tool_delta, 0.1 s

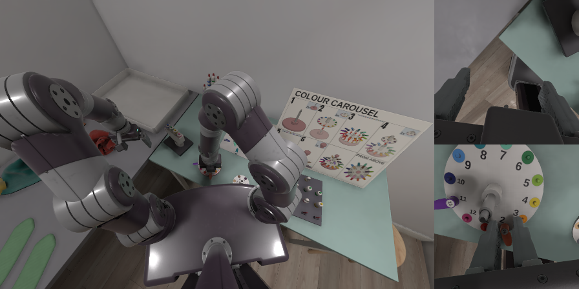R -29 684 257, 0 100 0, 100 0 2, 19. L -357 564 323, 0 100 1, 99 0 14, 94. Base. Camera 747, 0 86 50, 100 0 0

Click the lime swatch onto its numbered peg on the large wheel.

R519536496500500525504 L499500500500500500500 B500500500
